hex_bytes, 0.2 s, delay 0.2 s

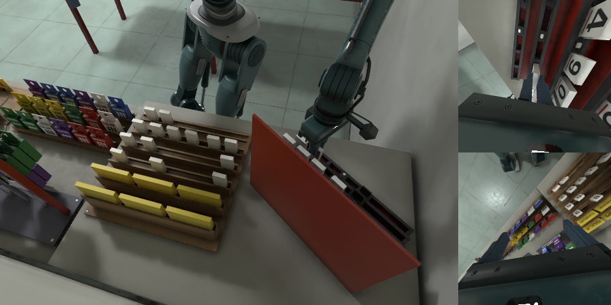R -389 320 655, 0 100 0, 65 0 -76, 110. L 186 579 387, 0 100 1, -80 1 -60, 10. Base. Camera 695, -4 84 55, 100 4 0

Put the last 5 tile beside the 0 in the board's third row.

800800800800800800000802802841800800800FFF800800800
